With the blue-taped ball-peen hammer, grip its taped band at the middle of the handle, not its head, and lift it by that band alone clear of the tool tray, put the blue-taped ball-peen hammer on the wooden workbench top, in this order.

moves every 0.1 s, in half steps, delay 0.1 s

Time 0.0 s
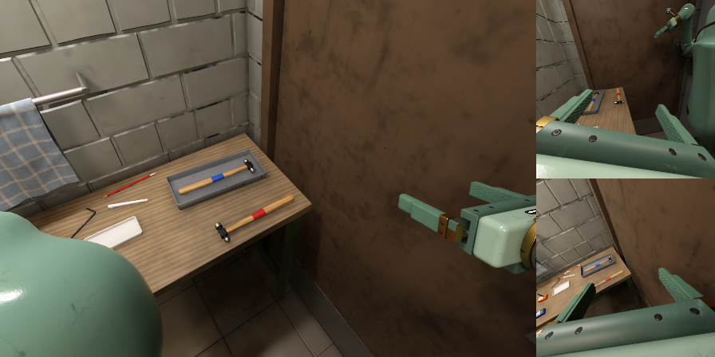C548 R565582311475550583597505526110e610617251 L398615295589507544540533414110e375661223

hold
B501503505
B502509517
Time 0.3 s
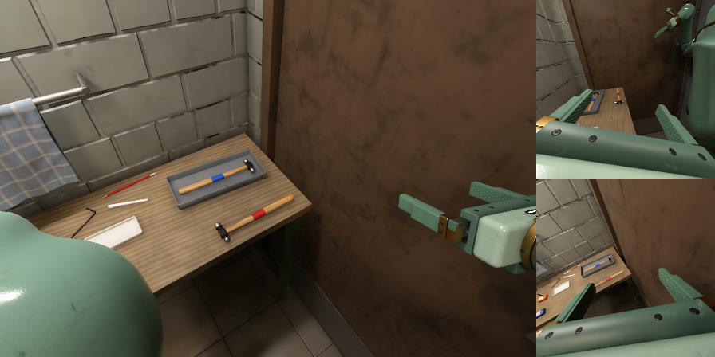C548 R565582311475550583597505526110e610617251 L398615295589507545540533414110e375661223

B503518533
R494498500 B504527548
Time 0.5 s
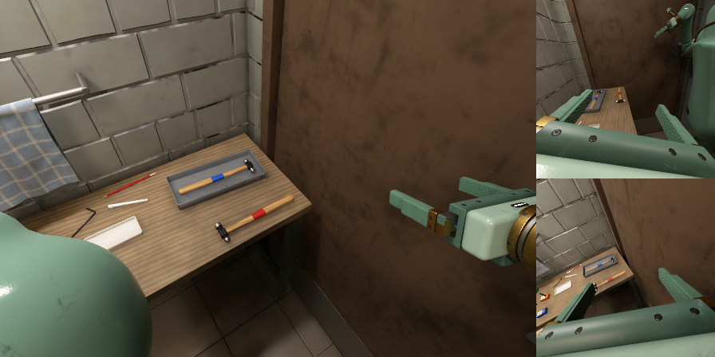C548 R560582314473550582596505529110e608617254 L394615293588507547543533416110e373661222

B505534560
B505538568
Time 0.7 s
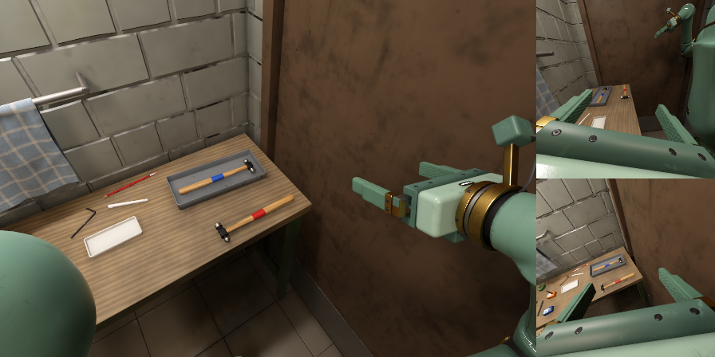C548 R546582321466550580593505536110e600618263 L382615287584507554549533419110e368661216

B505538570
B505537568
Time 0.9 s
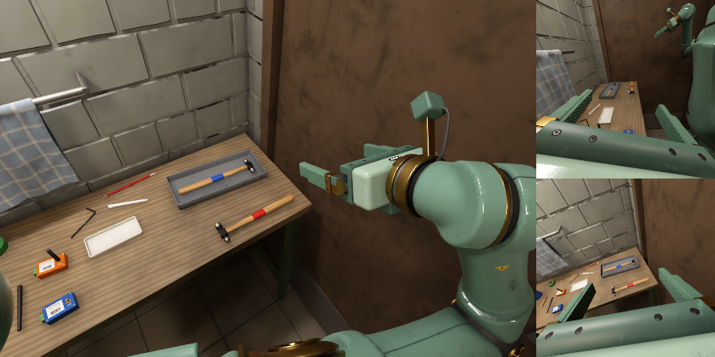C548 R526582329459550576589505545110e586617277 L366615279578507562557533425110e361661206

B505535562
B505528550
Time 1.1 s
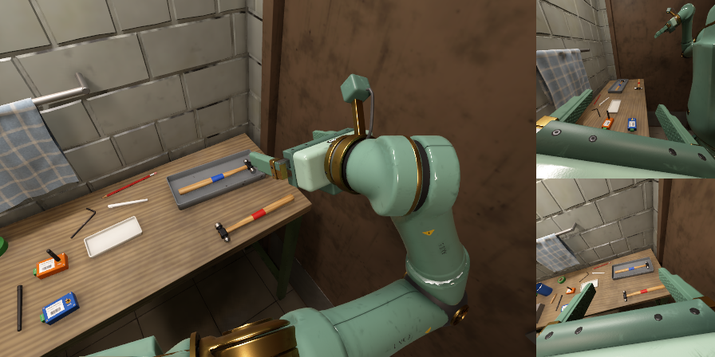C548 R508582335451550572584505554110e572617289 L353615269571507570564533431110e354661196

L503498499 B504520537
B502511520
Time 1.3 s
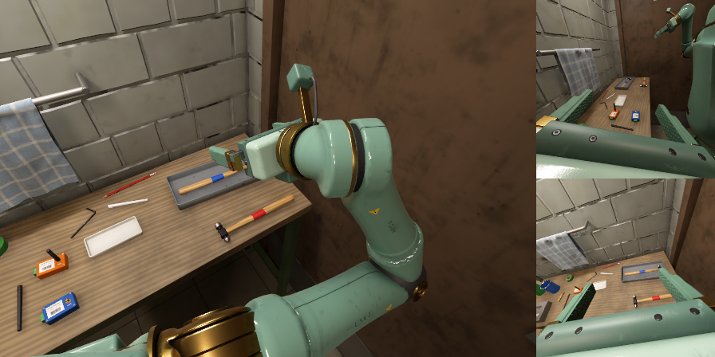C548 R493581337447550568580505560110e560617297 L344615261566507574569533435110e350661187

hold
hold
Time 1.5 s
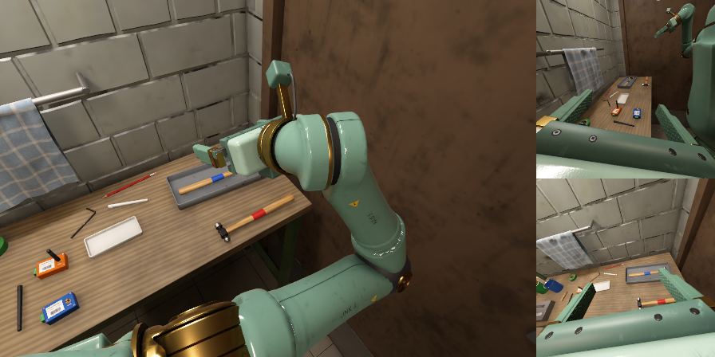C548 R489582338445550567579505561110e554617301 L341615258565507576570533437110e349661184

hold
hold
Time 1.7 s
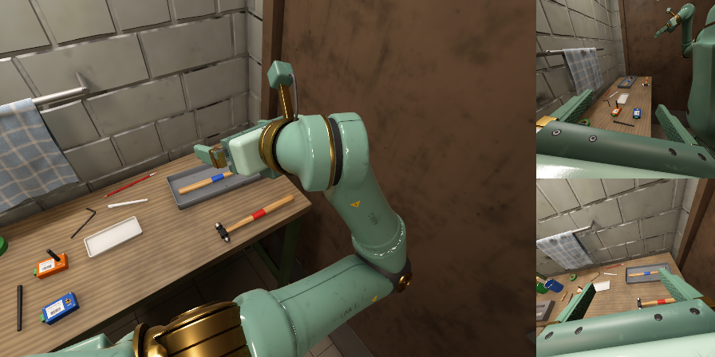C548 R490582338445550567579505561110e554617301 L342615258565507576570533437110e348661183

hold
hold
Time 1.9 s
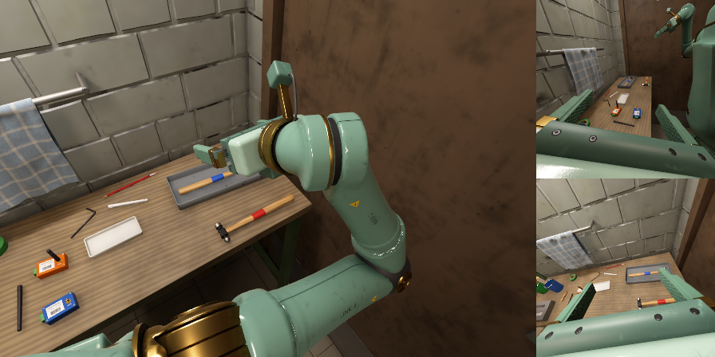C548 R489582338445550567579505561110e554617301 L342615258565507576570533437110e348661183

R499502502497502501460
R491516514491508508460
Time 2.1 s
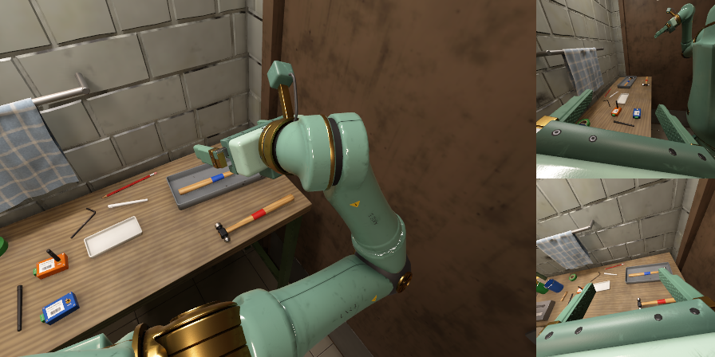C548 R490582338445550567579505561107e554617301 L342615259565507576570533437110e348661184

R482534530481518515460
R474554548470528522478
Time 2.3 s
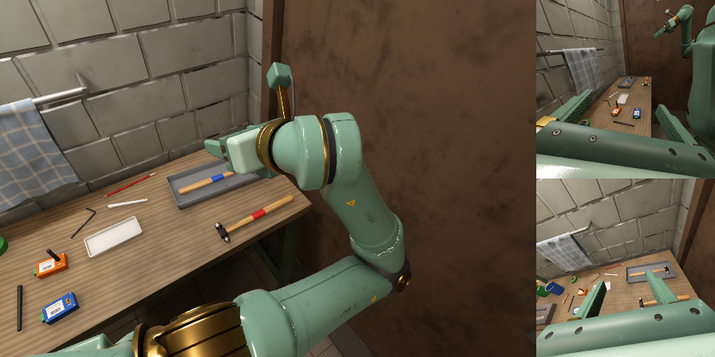C548 R488584340446551567581510558056e554618301 L342615258565507576570533437110e348661184

R468568561462538528500
R466574567460542527500
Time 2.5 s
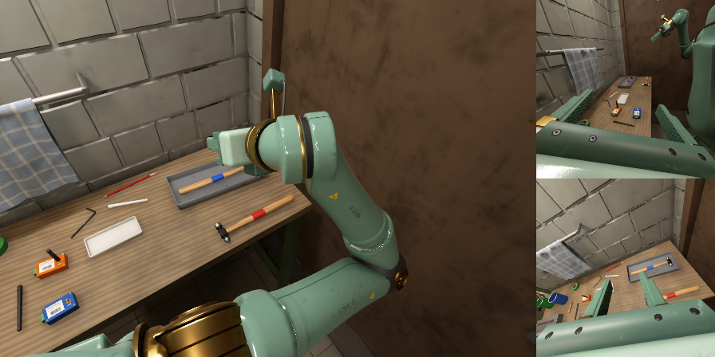C548 R485590346449555566586524546048e553619301 L342615259565507576570533437110e349661184

R466574567461542523500
R467574565463544518500e488480530
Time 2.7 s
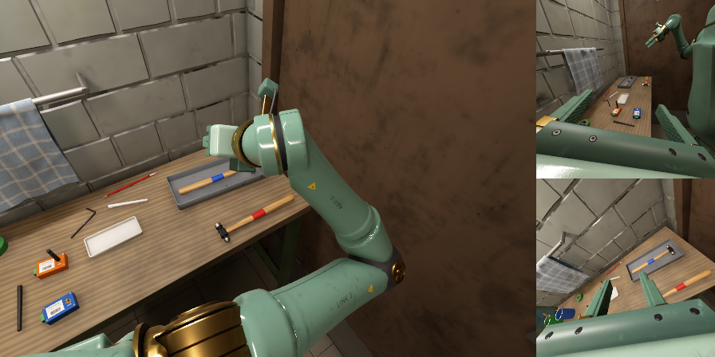C548 R482598353454561565588538528048e553619302 L342615259565507576570533437110e349661184

R467576565464544514500
R468576566467544510500
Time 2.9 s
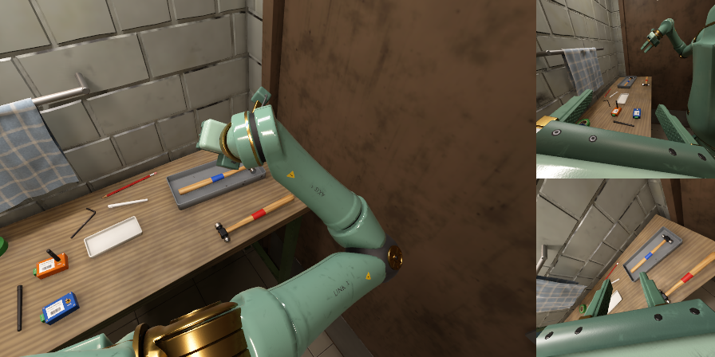C548 R478607360460567563589545508048e551617305 L342615259565507576570533437110e349661184

R470576566468546509500e460488552
R468576566469546505500e449490559
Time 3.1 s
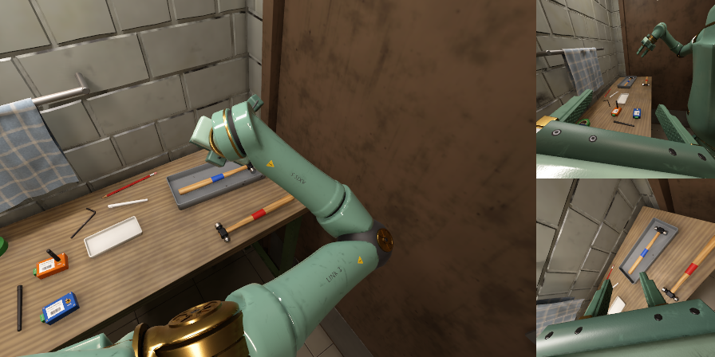C548 R474615367468574560587548488048e549615310 L342615259565507576570533437110e348661184

R469578564471546499500e441488561
R472578560473546493500e437486560
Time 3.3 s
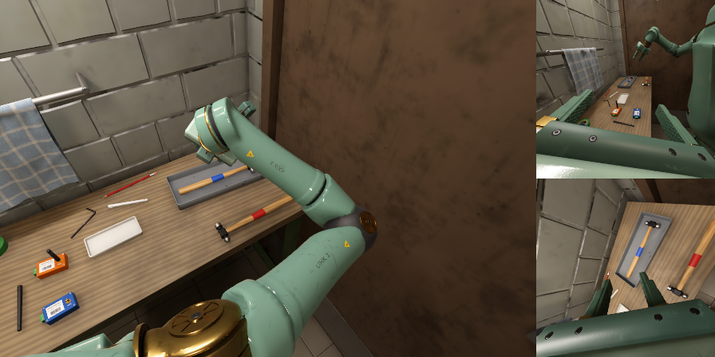C548 R471623374477580555583546468048e543614316 L342615259565507576570533437110e349661184

R474578561474546490500e429480559
R477578560473544485500e423478557
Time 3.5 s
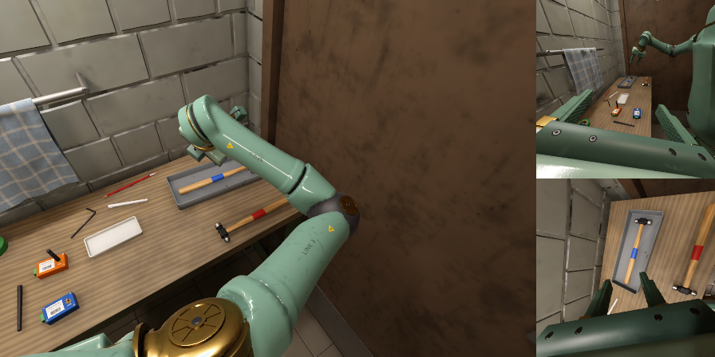C548 R468632380488586549578539450048e537613322 L342615259565507576570533437110e349661184

R477578558474542481500e413474554
R480582557476542478500e404472551
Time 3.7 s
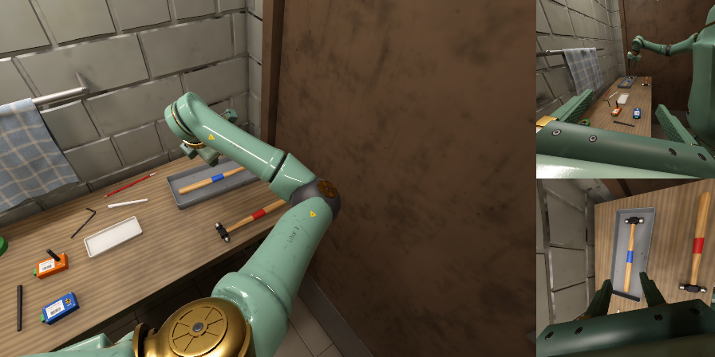C548 R465640386501591541571529435048e528611328 L342615259565507576570533437110e349661184

R485578554479540474500e396472544
R495568542481532475500e401476533
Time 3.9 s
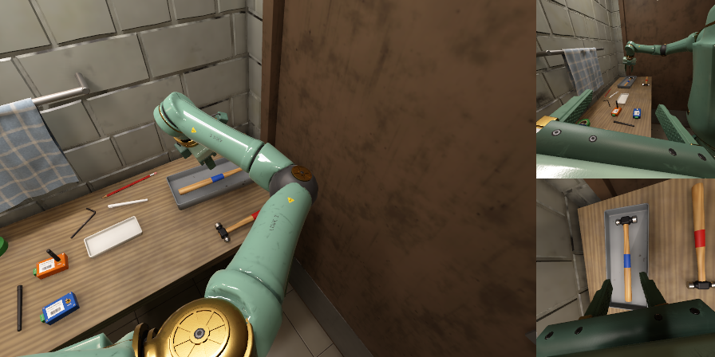C548 R463649392514594532562517423048e518608334 L342615259565507576570533437110e349661184

R500556532484526478500e413482523
R503536518492516487500e443488513
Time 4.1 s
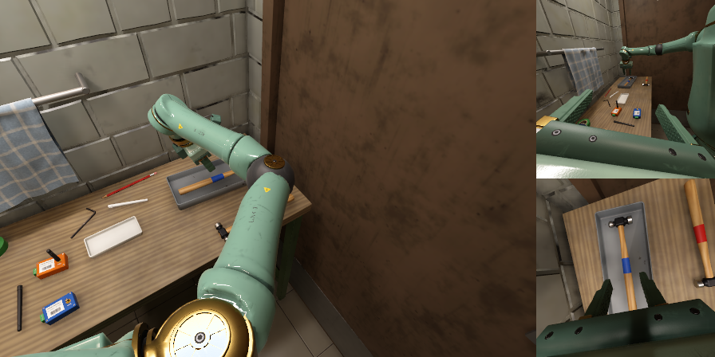C548 R463656397526594523554505416048e507605338 L342615259565507576570533437110e349661184

R504518508496508492500
hold
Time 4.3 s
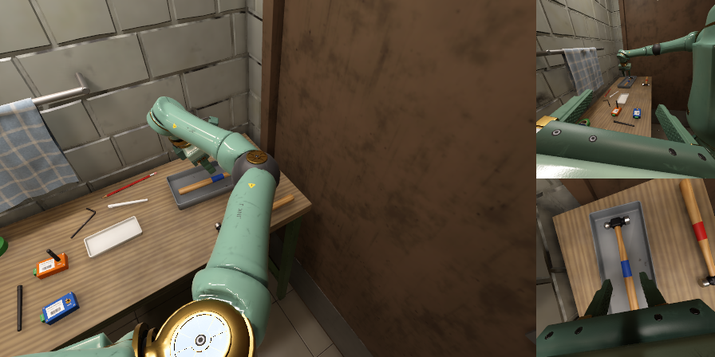C548 R463660398531593519550501414048e500604339 L342615259565507576570533437110e348661184

hold
hold
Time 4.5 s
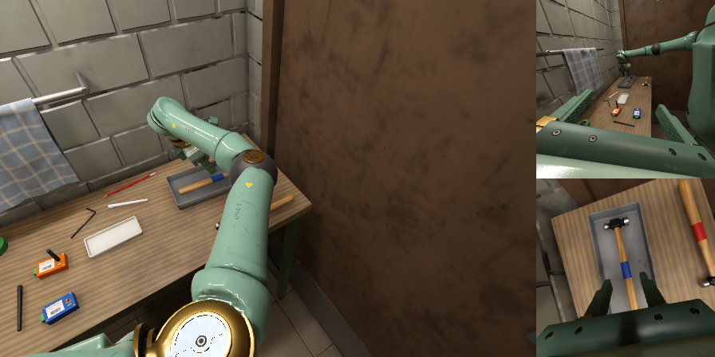C548 R463660398532593518550500413048e499604339 L342615259565507576570533437110e348661184

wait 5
R504516501e500502500
R510538503e501508498
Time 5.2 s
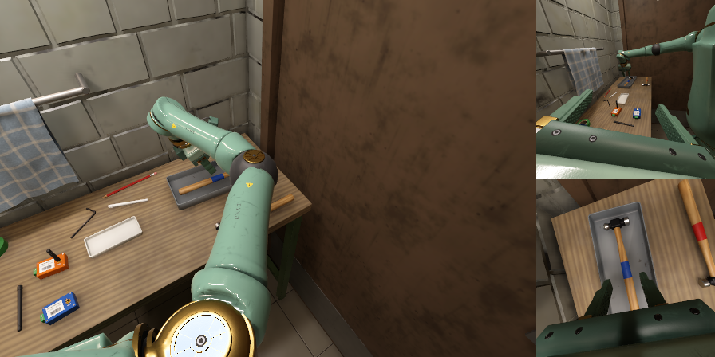C548 R463660398532593518550500413048e499604339 L342615259565507576570533437110e348661184

R515556507e501514496
R520564511500498500500e499516497
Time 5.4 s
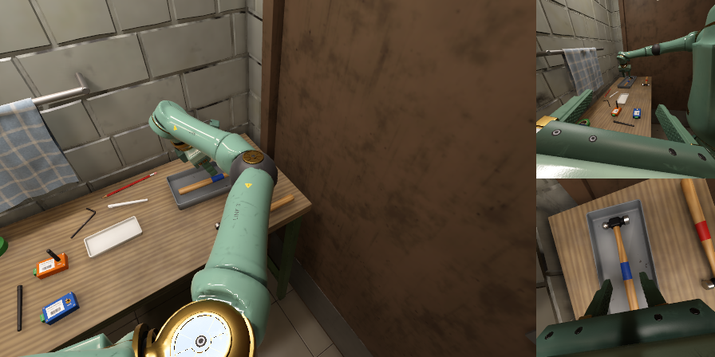C548 R464664399532593518550500413048e499605339 L342615259565507576570533437110e348661184

R518556510e496514499
R513538506e499512497
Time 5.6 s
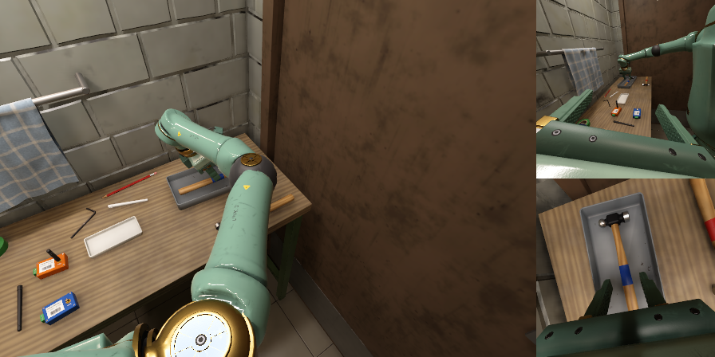C548 R466671400532593518550500413048e499606339 L342615259565507576570533437110e349661184

R507522504e499508497
R504512501
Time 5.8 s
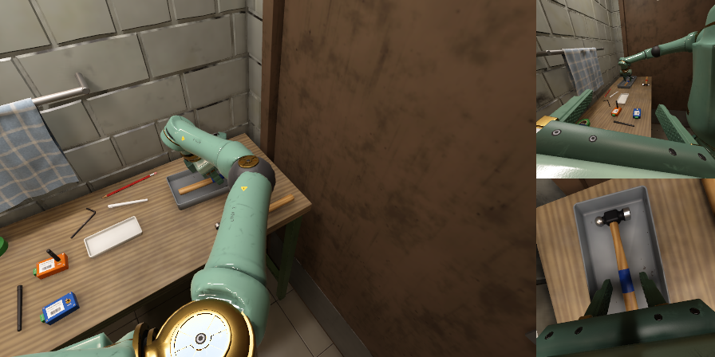C548 R467676401532593518550499414048e498608339 L342615259565507576570533437110e348661184

R502504501
hold
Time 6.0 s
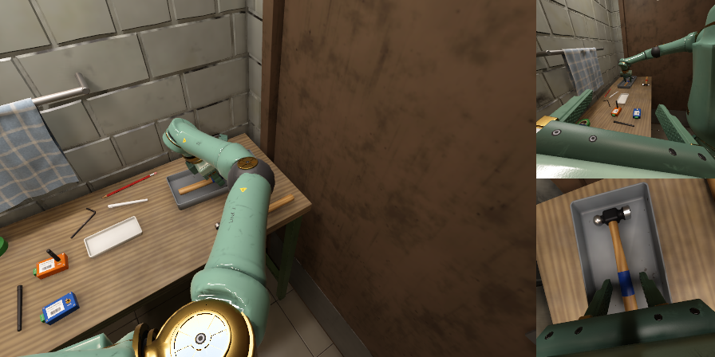C548 R468677401532593518550500414048e498608339 L342615259565507576570533437110e348661184

hold
hold
R500500500500500500460
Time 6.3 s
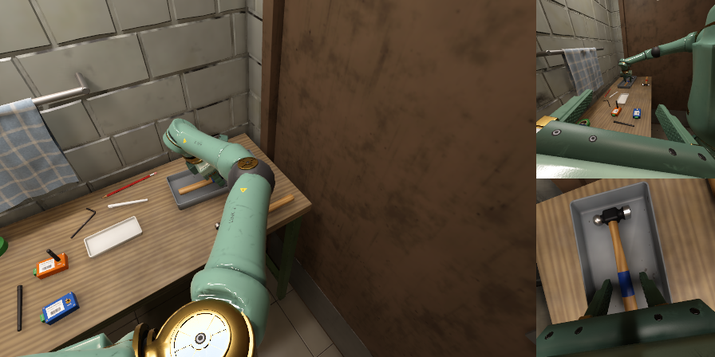C548 R468677401532593518550500414048e498608339 L342615259565507576570533437110e348661184

R500500500500500500460
R501498498500500500461
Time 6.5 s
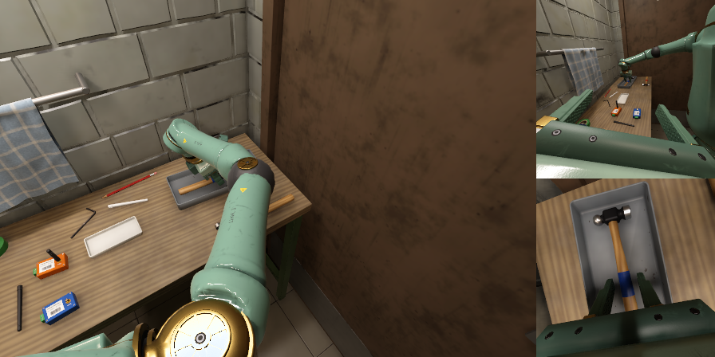C548 R468677401532593518550500414024e498609339 L342615259565507576570533437110e348661184

R501498498
hold
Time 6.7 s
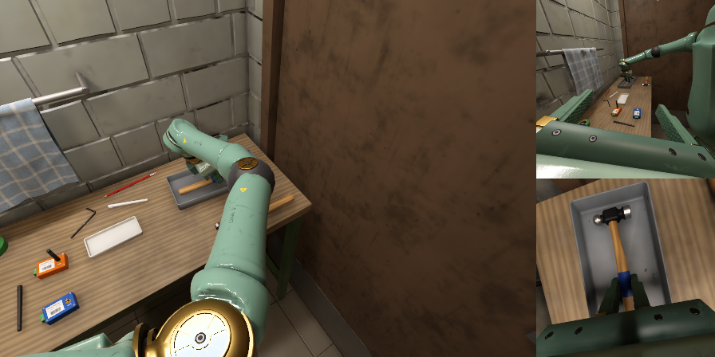C548 R468677401532593518550500414020e498609339 L342615259565507576570533437110e348661184

hold
R500490500501500503500
R502482501504498508500
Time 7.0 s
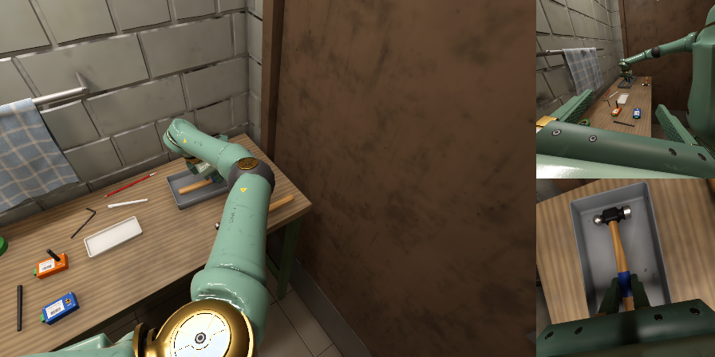C548 R468677401532593518550500414020e498609339 L342615259565507576570533437110e348661184

R504468501506498514500
R506456502506498521500
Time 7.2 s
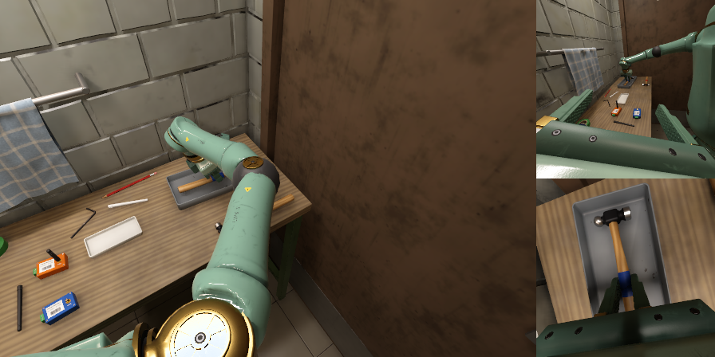C548 R468675401528594520551503414020e500608339 L342615259565507576570533437110e348661184

R507440504507496530500
R509432505508494534500
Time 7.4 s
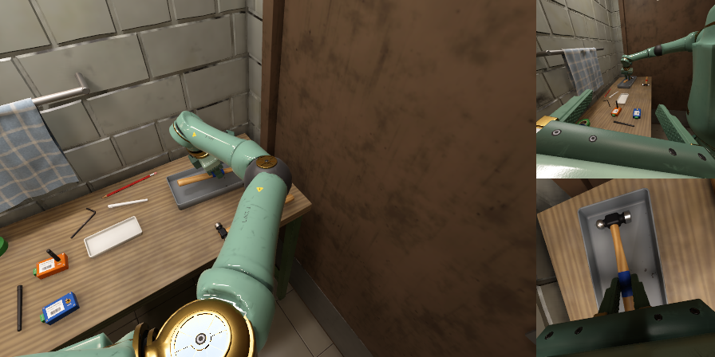C548 R469670401519596522551509415020e506606338 L342615259565507576570533437110e348661184

R513430506509494537500
R512432508509494537500
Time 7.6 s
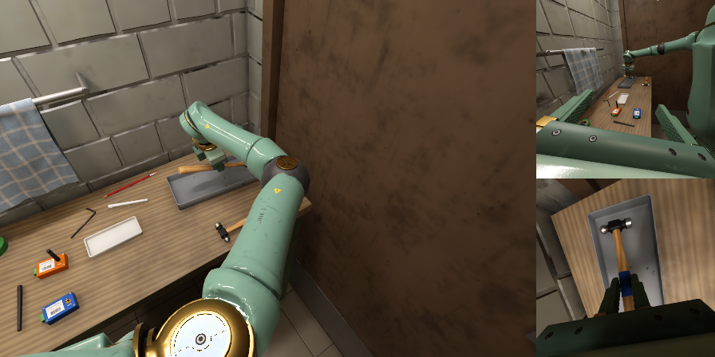C548 R470663402506597525551519416020e514604336 L342615259565507576570533437110e348661184

R508430507509494537500
R507430504509496532500
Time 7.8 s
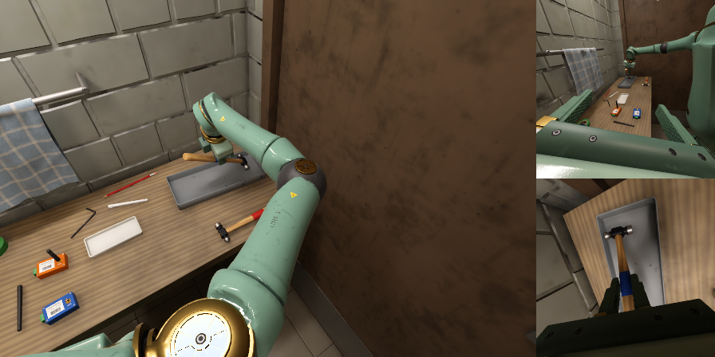C548 R471656403492596528550528418020e521603333 L342615259565507576570533437110e348661184

R504428501506498521500
R502430501
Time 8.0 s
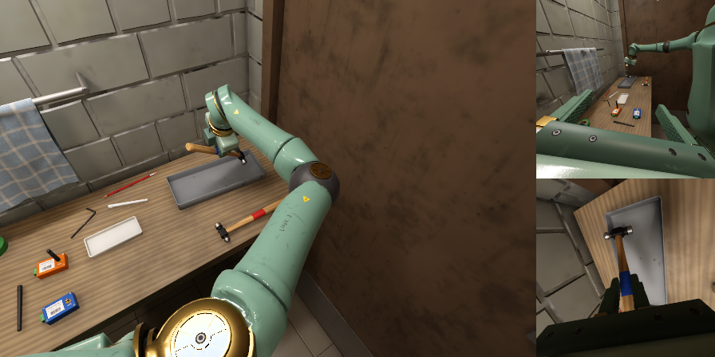C548 R471649403481593531547536420020e527602331 L342615259565507576570533437110e348661184

R498444499
R498462499
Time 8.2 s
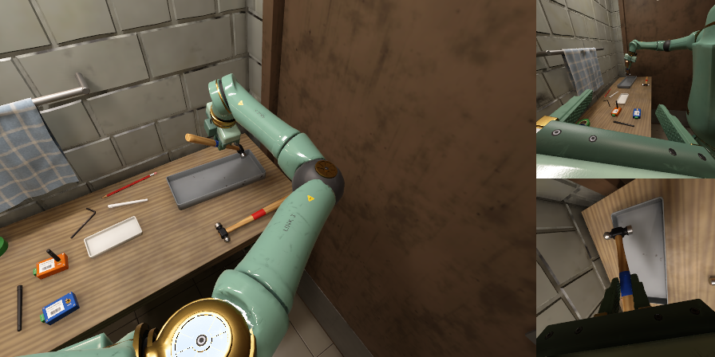C548 R471641404479593531547537420020e528600330 L342615259565507576570533437110e348661184

R500482500
hold
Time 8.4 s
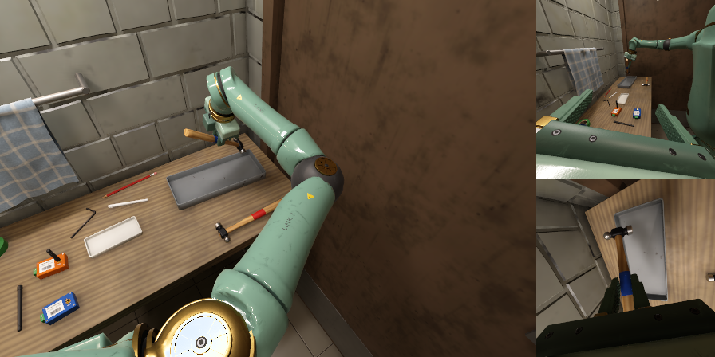C548 R471638404480593531547537420020e528598331 L342615259565507576570533437110e348661184

R501498498
hold
R501496496
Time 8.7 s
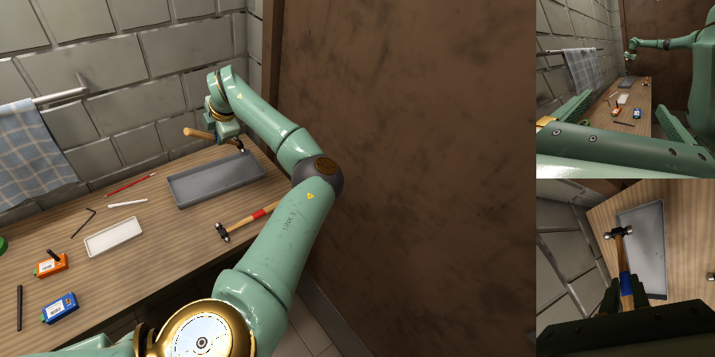C548 R471638404480593531547537420020e527598331 L342615259565507576570533437110e348661184

R498498479
R498498455500498500500
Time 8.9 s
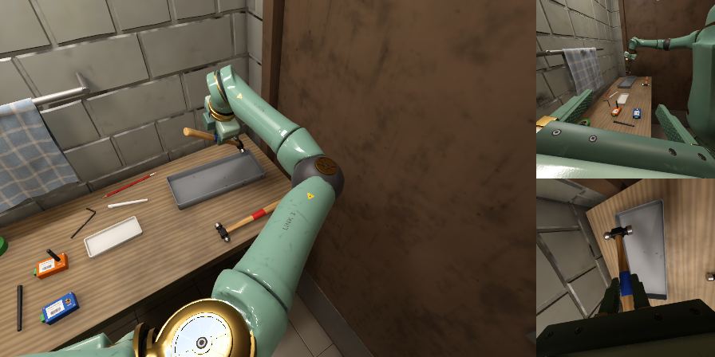C548 R471638403480593531547537420020e528598330 L342615259565507576570533437110e348661184

R496498427
R496498408498498499500
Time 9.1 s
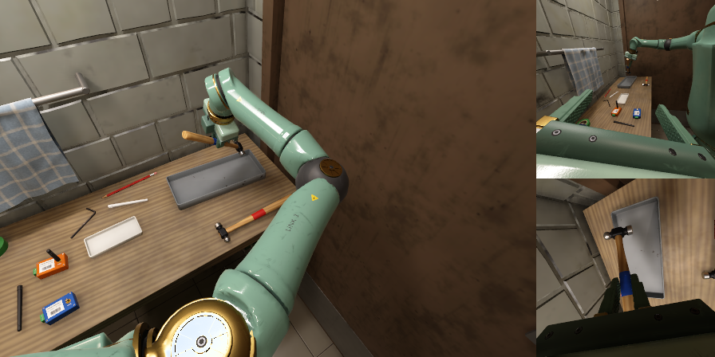C548 R471638399480593531547537420020e531598329 L342615259565507576570533437110e348661184

R496500396497496497500
R494500395
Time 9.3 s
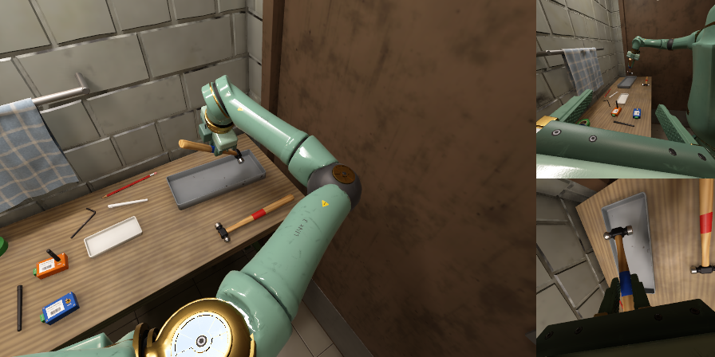C548 R470638390480593531548537420020e536598325 L342615259565507576570533437110e348661184

R494500395496498499500
R495504398496498499500
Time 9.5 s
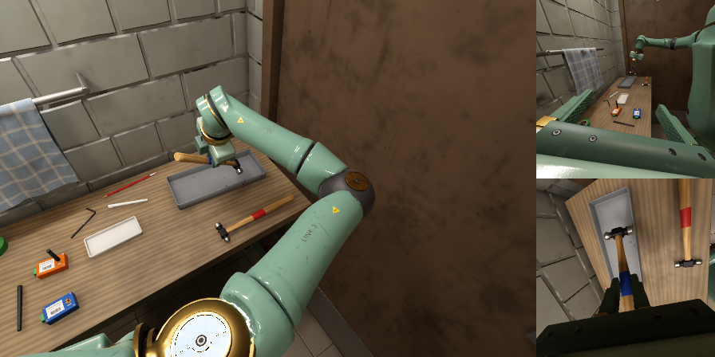C548 R470638379480593530549536420020e540598322 L342615259565507576570533437110e348661184

R494526408496496499500
R495550423
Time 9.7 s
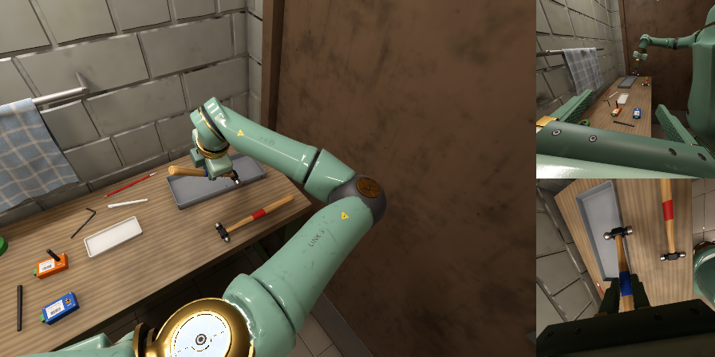C548 R469639368480594528549535420020e544598319 L342615259565507576570533437110e348661184

R496564455
R493568481499500497500
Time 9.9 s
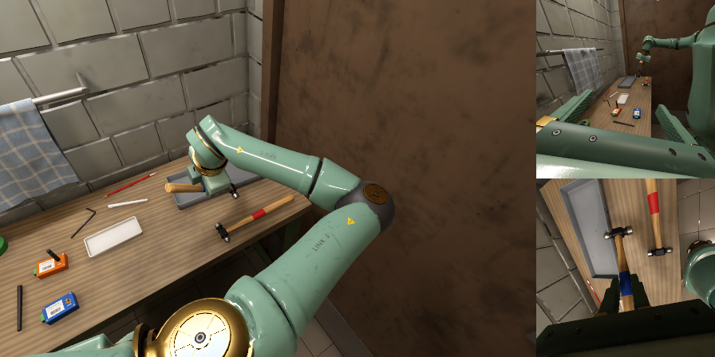C548 R469644360480594527551534421020e546599316 L342615259565507576570533437110e348661184

R483560495498500493500
R472550495498502487500e461514536
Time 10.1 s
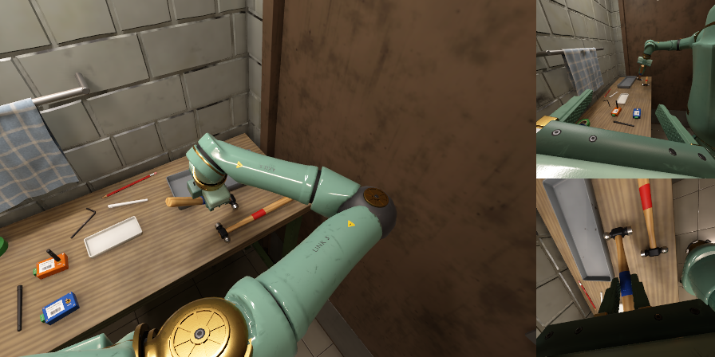C548 R468651357481594527551533420020e546601316 L342615259565507576570533437110e348661184

R465544499497504476500
R463542503498504468500
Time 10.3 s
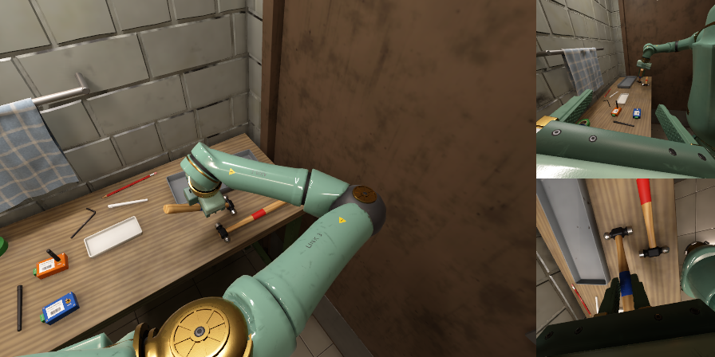C548 R466657357485595526552530420020e543603319 L342615259565507576570533437110e348661184

R467548506496504467500
R471550505494504467500
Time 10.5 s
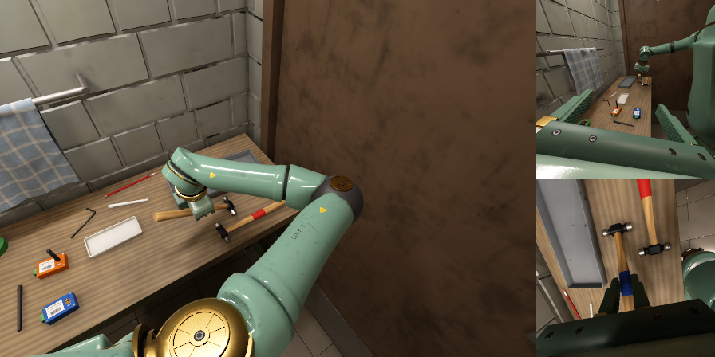C548 R462661357497597525554523419020e534605326 L342615258565507576570533437110e349661183

R478550503496504467500
R483550501496504467500e415502536
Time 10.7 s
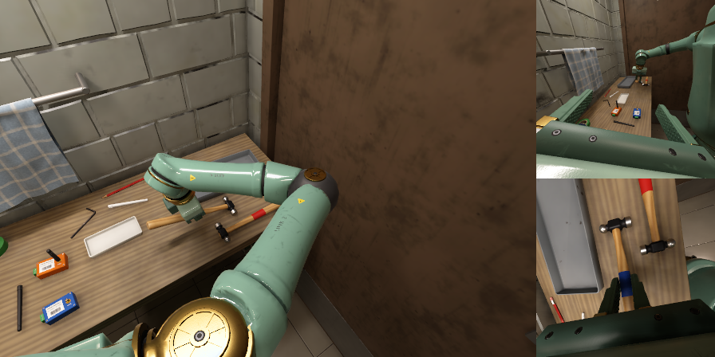C548 R459667358510597523555514417020e524606331 L342615259565507576570533437110e349661184

R490544499496504473500e431494526
R494534498497502482500e451490516
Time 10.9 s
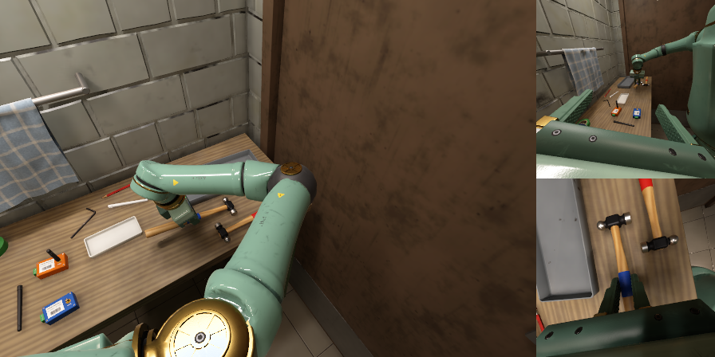C548 R457672358522595521555506416020e515607335 L342615259565507576570533437110e348661184

R499522497499502491500e475492507
R501514498e491496503
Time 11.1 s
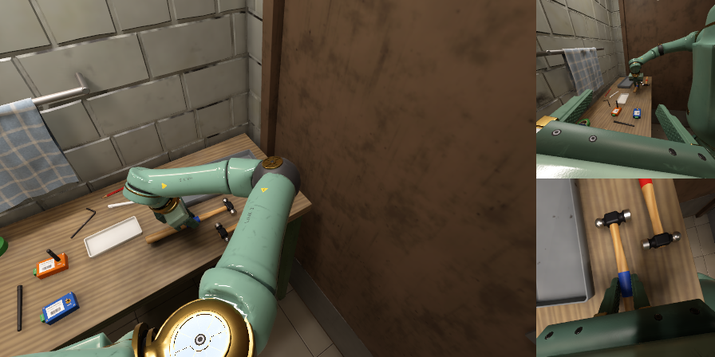C548 R456676358530593520554501416020e509606337 L342615259565507576570533437110e348661184

hold
hold
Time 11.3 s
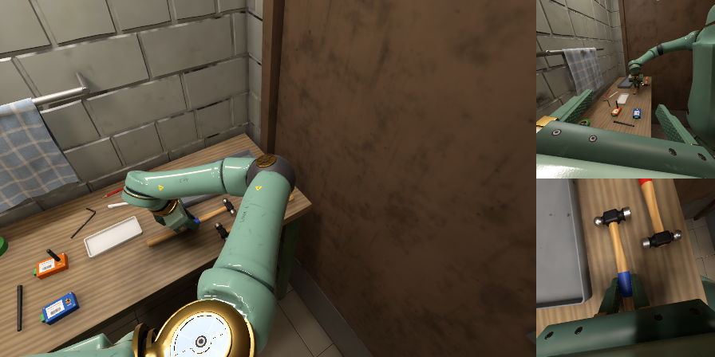C548 R456678358532593520554500416020e508605338 L342615258565507576570533437110e349661184

R500500500499500502500
hold
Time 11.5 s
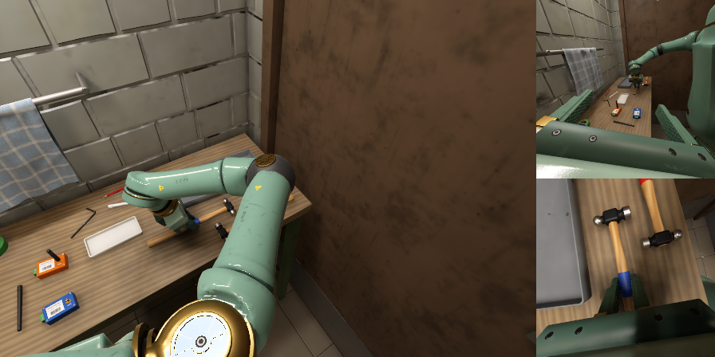C548 R456678358532593520554500416020e508605338 L342615259565507576570533437110e348661184

R500500500499500502528
hold
